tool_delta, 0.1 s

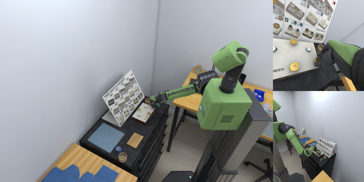R 158 1199 1182, -2 100 2, -39 -3 92, 4, tips 16 33 124, 16 59 125, 6 45 62, -10 43 56. Base. Camera 2147, 1 66 76, 100 -2 0

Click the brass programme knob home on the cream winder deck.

R499502508501500500496t504530486i506470485m500499501r500500500 B500500500
